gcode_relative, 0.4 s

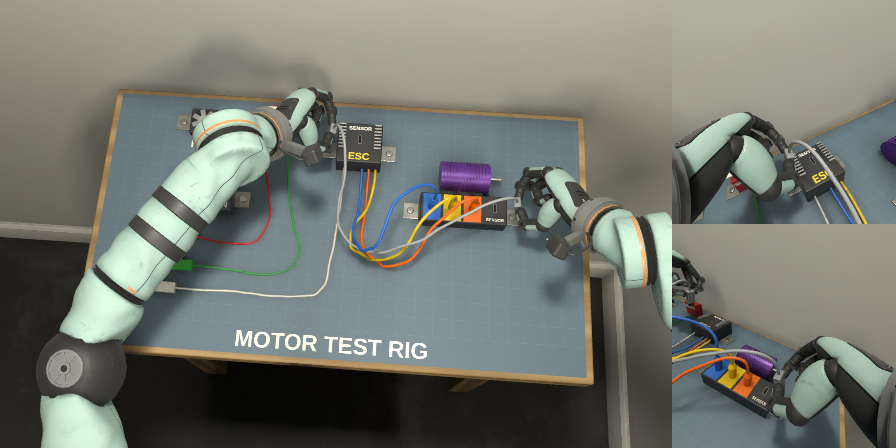R 671 -213 78, 2 53 -85, 100 -2 1, 4, tips 15 26 90, 16 48 92, 5 38 53. L 767 32 87, -2 -54 -84, -100 4 0, 4, tips 15 -27 90, 17 -49 92, 5 -38 53. Base. Camera 343 9 979, 31 1 -95, 3 -100 -1

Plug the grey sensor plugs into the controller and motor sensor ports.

T1 G91 G1 X14.3 Y-3.5 Z-17.6 A12.6 B-0.3 C-0.4 S0.0
T1 M100 (thumb) -0.1 -1.6 1.1
T1 M100 (index) -0.1 1.0 1.2
T2 G91 G1 X12.4 Y-17.0 Z-15.0 A-12.8 B0.3 C-0.2 S0.0
T2 M100 (thumb) 1.0 -0.8 0.2
T2 M100 (middle) 0.0 0.1 -1.0
